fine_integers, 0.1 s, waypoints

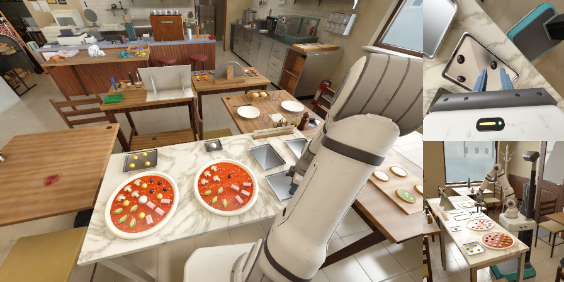R 362 -250 903, 0 0 -100, -83 56 0, 28. Base. Camera 7 142 1535, 74 -7 -67, -9 -100 0
36218,-24985,90298,-14677,27736,33,2819,0,0,0

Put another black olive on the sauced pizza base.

36031,-25293,89531,-14538,27848,-48,2819,11,6,-13
